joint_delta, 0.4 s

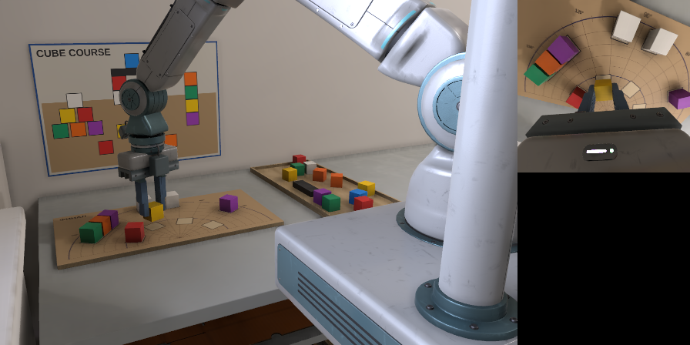R joints -24 52 10 88 -13 41 18, 558 295 51, 0 0 -100, 38 -93 0, 29. Torso joints 537. Base. Camera -318 469 382, 87 -41 -29, -43 -90 -1

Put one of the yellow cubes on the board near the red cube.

R496521495496498483503490 B500500500
